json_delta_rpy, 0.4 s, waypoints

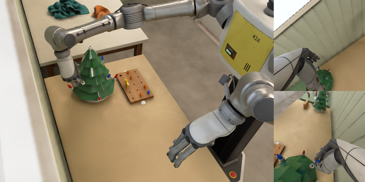R 734 -302 196, -33 -27 -90, 27 89 -37, 5, tips 17 39 134, 26 60 136, 7 61 135, -11 47 60. L 563 300 442, 0 0 -100, -100 0 0, 104, tips 9 10 133, 25 -112 135, 6 -113 135, -11 -113 131. Base. Camera 875 543 1059, -31 -59 -75, -91 41 6

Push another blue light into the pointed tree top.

{"right": {"position": {"x": -3.9, "y": -3.8, "z": -7.6}, "rotation": {"roll": 0.3, "pitch": -0.6, "yaw": 0.0}, "grip": 0.00, "thumb": {"thumb_x": 0.0, "thumb_y": 9.3, "thumb_z": -2.8}, "index": {"index_x": -0.7, "index_y": -6.1, "index_z": -2.1}, "middle": {"middle_x": -0.3, "middle_y": -3.2, "middle_z": -1.3}, "ring": {"ring_x": 0.0, "ring_y": 0.0, "ring_z": -0.1}}, "left": {"position": {"x": 0.2, "y": 0.1, "z": -0.2}}}
